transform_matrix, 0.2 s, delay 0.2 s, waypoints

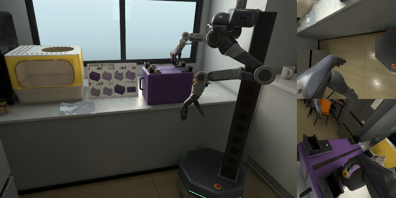R 481 -234 965, 0 1 -100, 28 96 1, 19, tips 15 30 124, 24 64 125, 6 64 125, -10 43 56, -22 42 51. L 128 305 812, -44 26 -86, -90 -4 44, 96, tips 15 12 123, 21 -106 124, 4 -106 125, -13 -107 122, -28 -104 102. Base. Camera -150 1357 1392, 44 -80 -41, -87 -50 3
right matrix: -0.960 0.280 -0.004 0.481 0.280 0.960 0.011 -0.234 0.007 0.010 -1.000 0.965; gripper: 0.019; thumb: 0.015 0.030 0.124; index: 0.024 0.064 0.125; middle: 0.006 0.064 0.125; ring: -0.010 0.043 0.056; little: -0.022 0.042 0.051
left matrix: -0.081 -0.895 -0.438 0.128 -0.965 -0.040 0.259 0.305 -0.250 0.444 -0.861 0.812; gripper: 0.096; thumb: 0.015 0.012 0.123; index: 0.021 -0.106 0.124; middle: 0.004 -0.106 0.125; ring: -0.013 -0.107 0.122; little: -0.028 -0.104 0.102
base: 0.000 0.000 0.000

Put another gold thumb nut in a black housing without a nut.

right matrix: -0.766 0.642 0.003 0.481 0.642 0.766 0.016 -0.234 0.008 0.014 -1.000 0.965; gripper: 0.004; thumb: 0.016 0.045 0.120; index: 0.023 0.057 0.122; middle: 0.005 0.056 0.122; ring: -0.010 0.044 0.055; little: -0.021 0.041 0.052
left matrix: -0.081 -0.895 -0.438 0.128 -0.965 -0.039 0.258 0.306 -0.248 0.444 -0.861 0.812
